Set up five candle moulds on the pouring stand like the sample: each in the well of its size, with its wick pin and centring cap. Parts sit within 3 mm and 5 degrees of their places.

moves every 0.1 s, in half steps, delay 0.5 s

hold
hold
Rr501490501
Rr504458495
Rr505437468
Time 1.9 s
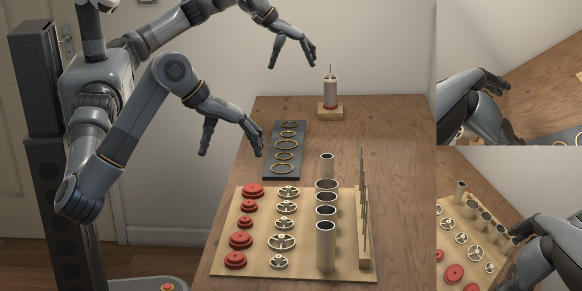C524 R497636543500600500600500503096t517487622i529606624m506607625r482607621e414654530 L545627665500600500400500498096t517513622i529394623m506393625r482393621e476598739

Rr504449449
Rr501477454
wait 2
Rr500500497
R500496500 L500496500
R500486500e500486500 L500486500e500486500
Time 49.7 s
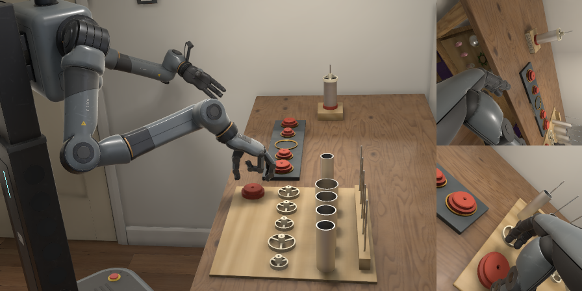C524 R511692615500600500600500490063t516506624i527586625m506586625r487540567e403652585 L481671771526497404428433483096t517513622i529394623m506393625r482393621e376633771

Rt500504500i500495500m500499500
Rt500499500i500495500
Rt500501500i500499500m500499500
Rt501505499i500498499m500497499r500500499
Rt501510499i500496499m500495499r500500497
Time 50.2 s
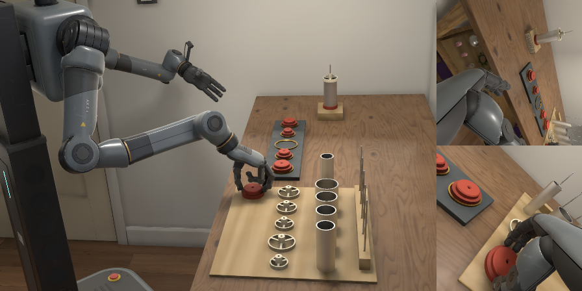C524 R511698615500600500600500490051t516512624i526579625m506579625r487540567e402653586 L481671771526497404428433483096t517513622i529394623m506393625r482393621e376633771

Rt501511499i500495499m500494498
R500502500m500494499r500500497
Rt501511499i500494499m500493498r500500497
Ri500495500m500493499r500500497
R499498502r500500497
R498482506500498500500
R497466516500496500500r500501497e507494488
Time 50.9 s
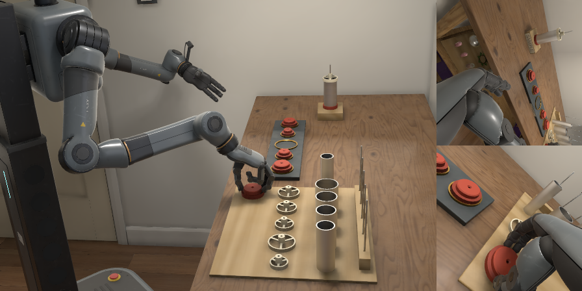C524 R511698615500600500600500490048t517513623i526576624m506579625r487540564e402653586 L481671771526497404428433483096t517513622i529394623m506393625r482393621e376633771

R496462546500492500500
R494468576500490500500
R500478594500486500500r500501498
R511488603500484500500
R522492604500482500500
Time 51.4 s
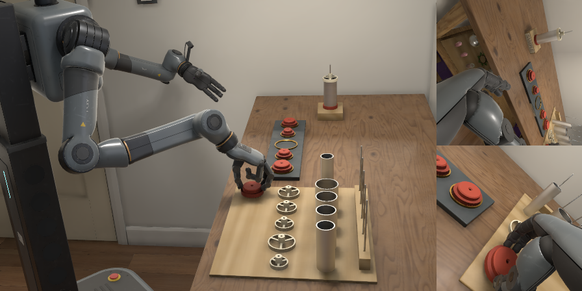C524 R510695616500600500600500491048t517513623i526576625m506578625r487540559e403652585 L481671771526497404428433483096t517513622i529394623m506393625r482393621e376633771

R529492602500480500500
R535492599502478501500
R538490599502480501500
R543490598500480500500
R547492596501480498500
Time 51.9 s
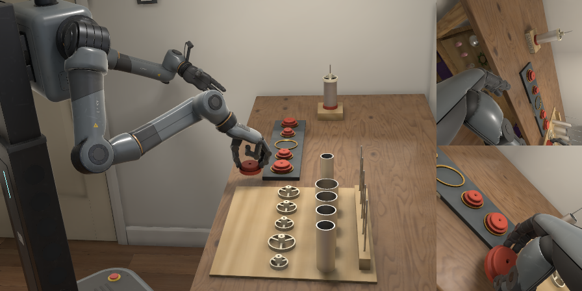C524 R512690641500600500600500505048t517513623i526576625m506578625r487542556e413657592 L481671771526497404428433483096t517513622i529394623m506393625r482393621e376633771

R551492592501482498500
R556492586501484498500e575484554
R561492574501488498500
R562498560501492498500
R553512546503494500500
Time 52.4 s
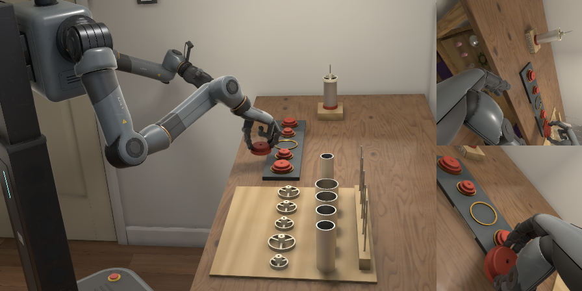C524 R523688668500600499597500524047t517513623i526576625m506578625r487542556e433658605 L481671771526497404428433483096t517513622i529394623m506393625r482393621e376633771

R540522530
R523530516
R511530506
R502518501
hold
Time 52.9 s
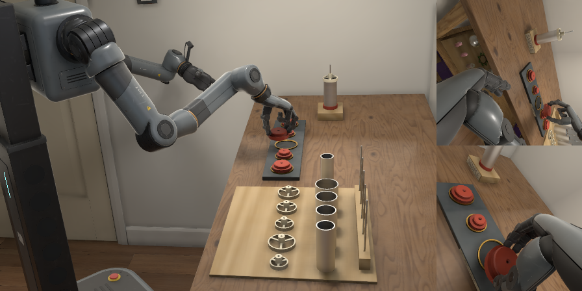C524 R539688687500600500594501534047t517513623i526576625m506578625r487542556e450654619 L481672771526497404428433483096t517513622i529394623m506393625r482393621e376633771

hold
hold
R501504498497500497500
R500510497495500493500
R500512497
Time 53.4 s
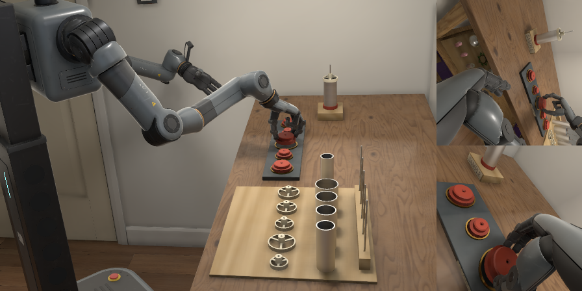C524 R542693690500600500594500534047t517513623i526576625m506578625r487542556e452653622 L481671771526497404428433483096t517513622i529394623m506393625r482393621e376633771

R500514497
R500510500
R500508500
R500506500
hold
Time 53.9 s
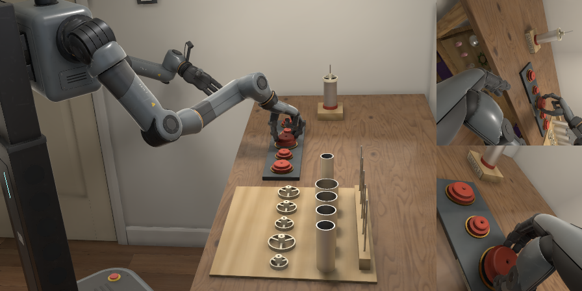C524 R542695689503600498594498534047t517513623i526576625m506578625r487542556e451653622 L481671771526497404428433483096t517513622i529394623m506393625r482393621e376633771

R500504500t500511499r500501500
hold
hold
Rt500508500i500496500m500495499
R500500500t500503500i500499500m500498500
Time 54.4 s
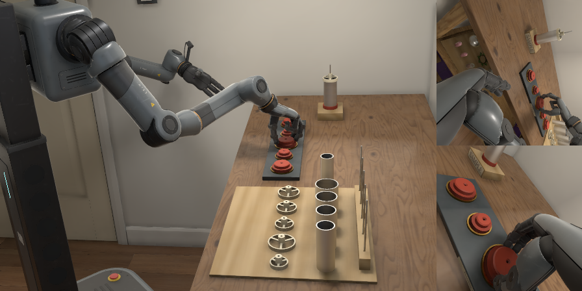C524 R542697689503600498594498534047t517513623i526576625m506578625r487542556e450654622 L481671771526497404428433483096t517513622i529394623m506393625r482393621e376633771

R500498500t500499500i500501500m500501500
R501496498t500499500i500501500m500502500
R502480494500504500500t500498500i500502500m500502500
R503462484500510500500t500497500i500502500m500503500
R509452461500516500500t500495500i501507500m500506500r500499502
R515450435500524500500t501497500i501508500r500499505
R518454419500530500500r500499505
R520460413502534501500r500499505
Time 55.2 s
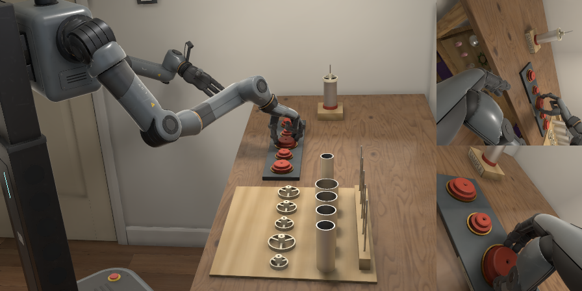C524 R542695689502600498594498533051t516511623i526577625m506580625r486543556e451654622 L481672771526497404428433483096t517513622i529394623m506393625r482393621e376633771

R521464416502536501500r500499505
R518468419500536500500m500500499r500499505
R515470422500536500500e506494484
R517472423500536500500
R518472422500536500500
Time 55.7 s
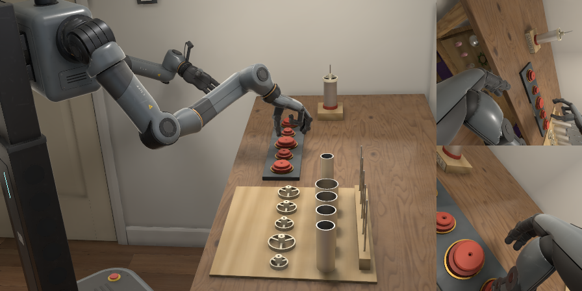C524 R546683671502600499599498510061t517508623i527586625m506586625r487541562e450653617 L481671771526497404428433483096t517513622i529394623m506393625r482393621e376633771

R518474422500536503500t500501500
R520472420499536502500
R519472417500536500500
R519472412500534500500
R521472406500532500500
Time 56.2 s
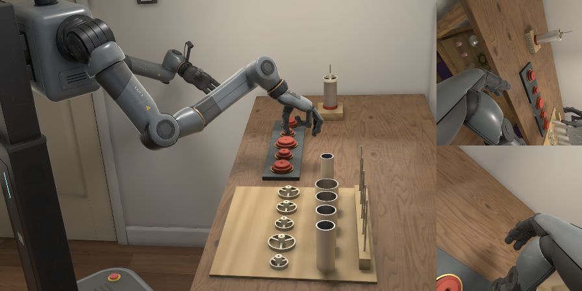C524 R551675650501600499597498476062t517507623i527586625m506586624r487540567e451652613 L481671771526497404428433483096t517513622i529394623m506393625r482393621e376633771

R520476407500528500500
R519480414500524500500e518480476
R517488426500514500500
R514496436
R509510455
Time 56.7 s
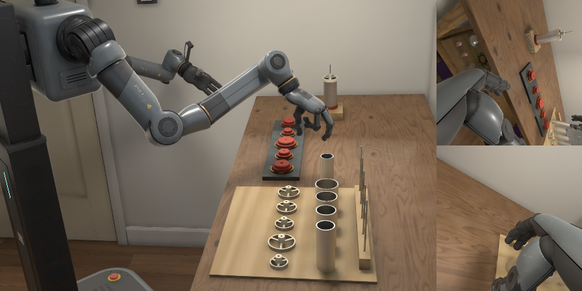C524 R557667626500600500584500446061t517508623i527586625m506586624r487540567e455649611 L481671771526497404428433483096t517513622i529394623m506393625r482393621e376633771

R506518471
hold
R501504496
R500500500
hold
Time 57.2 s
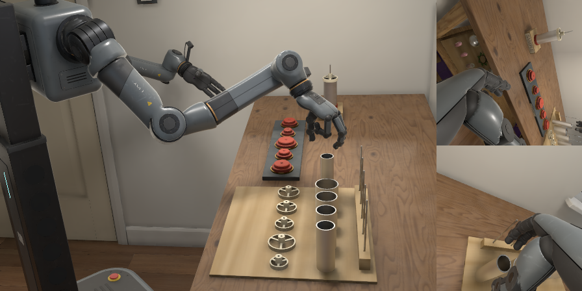C524 R561665607500600500577500437061t517508623i527586625m506586624r487540567e457645605 L481671771526497404428433483096t517513622i529394623m506393625r482393621e376633771

R499502502t500503500i500499499m500497500
R500516500t500505500i500497499m500495500
R501530498t500505500i500496500
R501534498t500505500i499494500m500495500
R501532498t500504500m500495500
R500524500t500504500i500495500m500495500
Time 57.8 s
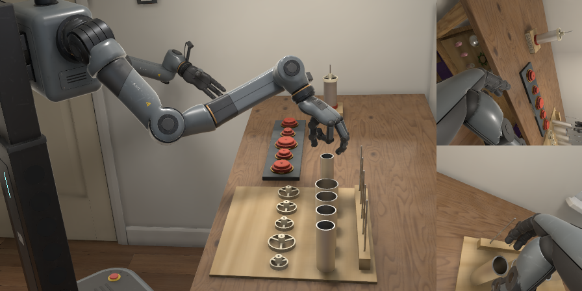C524 R561667605500600500577500437060t517509623i527585625m506585624r487540567e457646605 L481671771526497404428433483096t517513622i529394623m506393625r482393621e376633771

R500514500t500504500i500495500m500496500
R500506500t500504500m500496500
Rt500504500i500495500m500496500
Rt500504500i500496500m500496500
Rt500504500i500496500m500496500
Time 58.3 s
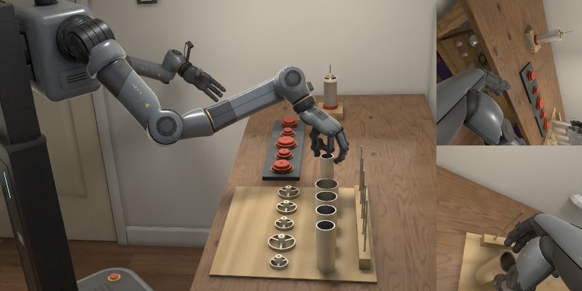C524 R562675605500600500577500437045t517516623i526578624m506577624r487540567e455647605 L481671771526497404428433483096t517513622i529394623m506393625r482393621e376633771

Rt500504500i500496500m500496500
R500500500t500504500i500496500m500496500
Rt500499500i500496500m500501500
Ri500496500m500501500
Rt500503500i500501500m500499500
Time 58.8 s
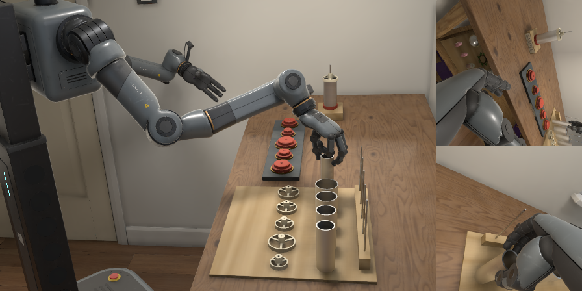C524 R562676605500600500577500437033t517521624i526571624m506571624r487540567e455647605 L481671771526497404428433483096t517513622i529394623m506393625r482393621e376633771

Rt500509498i500499499m500496499r500500499
Rt501510498r500500497
Rt500506499
R499498502t501507499i500496500m500495499r500500497
R498484512500498500500t501508499r500500497
R495470527500494500500t501509498r500500497
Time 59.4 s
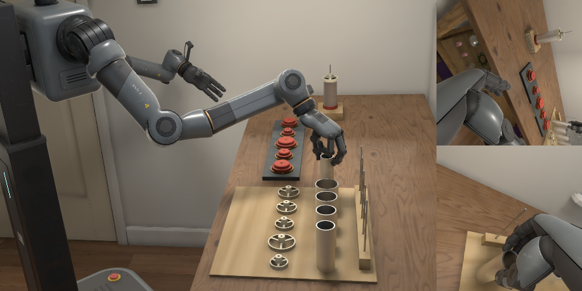C524 R562676605500600500577500437030t517522624i525568625m506569625r487540567e455647605 L481671771526497404428433483096t517513622i529394623m506393625r482393621e376633771

R491466558500486500500t500510498i500495499m500494498r500500497
R488470584500480500500t500511498r500500497
R485476599500476500500t501512498i500494499m500493498
R484484607500472500500t501513497i499493498m500492497r500501498
R485488609500468500500r500501498e503504521
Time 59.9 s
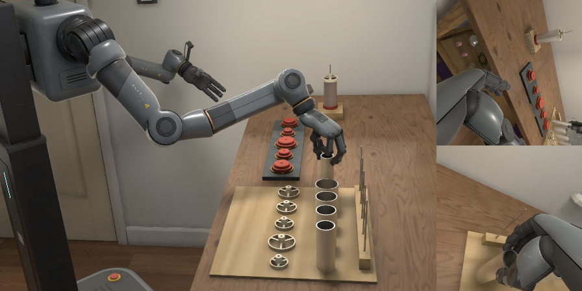C524 R562674607500600500578500438028t517524624i525568625m506569625r487541562e455647606 L481671771526497404428433483096t517513622i529394623m506393625r482393621e376633771

R483490611502466501500e505502519
R483490608502464501500i500494499m500493498r500501499
R483492608500462500500
R483492611500462500500
R483494611502464501500
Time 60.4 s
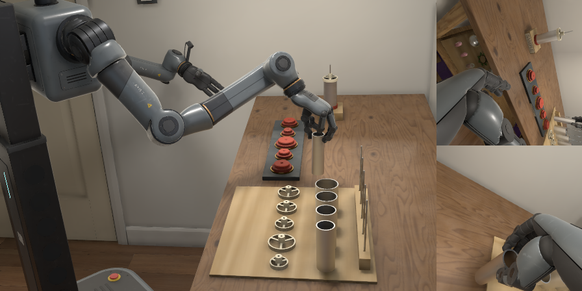C524 R558668631501600500590499456027t517524624i525567625m506569625r487541558e456649612 L481671771526497404428433483096t517513622i529394623m506393625r482393621e376633771

R485492609502466501500
R483494608502468501500
R483494608501470498500
R484496607501472498500
R484496601500478500500
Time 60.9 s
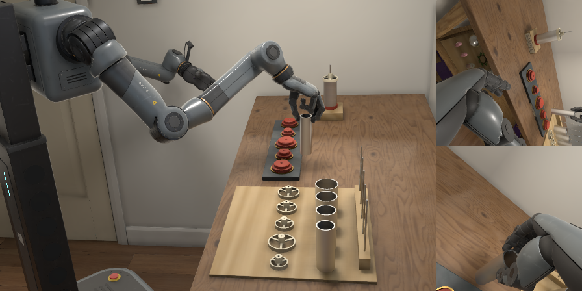C524 R553665662500600500599500489027t517524623i525567625m506569625r487542557e458649620 L481671771526497404428433483096t517513622i529394623m506393625r482393621e376633771

R486498592500484500500
R487500578
R489502564
R492504548
R495508535
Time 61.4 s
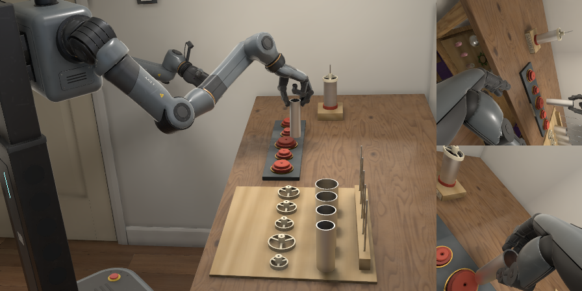C524 R549664691500600500598500518027t517524623i525567625m506569625r487542557e461646632 L481671771526497404428433483096t517513622i529394623m506393625r482393621e376633771

R497506516
hold
hold
hold
hold
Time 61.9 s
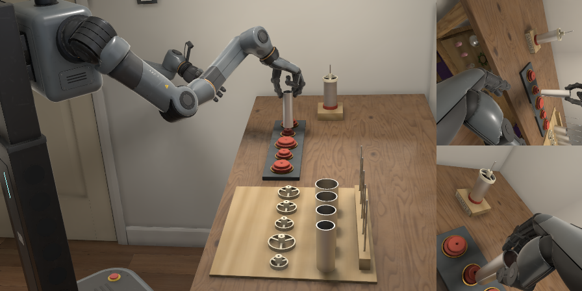C524 R546665709500600499597500522027t517524623i525567625m506569625r487542557e462643642 L481671771526497404428433483096t517513622i529394623m506393625r482393621e376633771

R500508500503498500500
R501516498504498498500
R501518498504500498500
R498518499
R498516499e501502493
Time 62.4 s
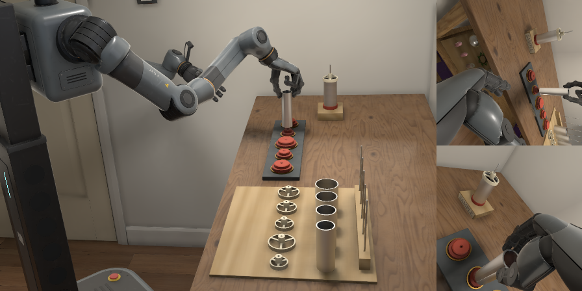C524 R546666710500600500597500522027t517524623i525567625m506569625r487542557e462643642 L481671771526497404428433483096t517513622i529394623m506393625r482393621e376633771

R500512500
R500508500
R500504500
hold
R500502500t502513497
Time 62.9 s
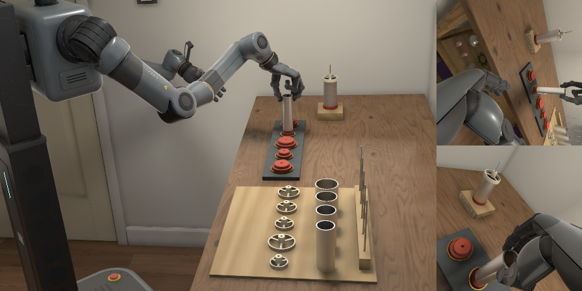C524 R546670710501600502597499523027t517524623i525567625m506569625r487542557e461645640 L481671771526497404428433483096t517513622i529394623m506393625r482393621e376633771

hold
hold
Rt501506499i500497499m500496499
R500500500t499500500i500499500m500500501
Rt500499500i500501500m500501500
